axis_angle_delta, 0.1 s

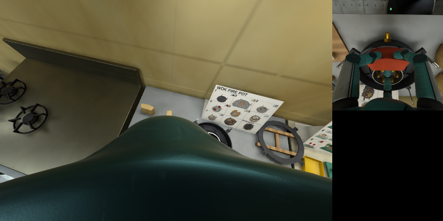R 84 -274 123, 2 -1 -100, 72 69 1, 41, tips 0 -25 150, 21 12 150, -32 18 152. Base. Camera 90 -2 912, 41 -1 -91, -2 -100 0

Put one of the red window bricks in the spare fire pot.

position: 0.0 0.0 -2.4; rotation: -0.37 -0.92 -0.12 0.1; gripper: 2.6; thumb: -0.2 1.1 -0.5; index: -2.7 0.1 -1.1; middle: 4.1 -2.3 -2.8
base: 0.0 0.0 0.0
